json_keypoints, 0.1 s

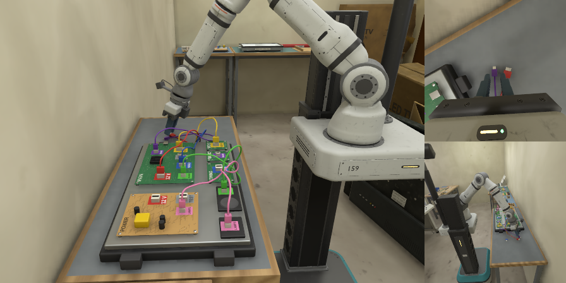R -195 -558 41, -14 -32 -94, -92 40 0, 22. Base. Camera 873 -448 468, -91 4 -41, 5 100 -1
{"arm": {"points": [-178.4, -519.1, 153.5, -175.6, -566.1, 41.2, -214.0, -549.4, 41.0]}, "base": [0.0, 0.0, 0.000]}

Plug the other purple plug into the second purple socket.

{"arm": {"points": [-177.9, -519.6, 146.5, -175.1, -566.7, 34.2, -213.6, -550.1, 34.1]}}
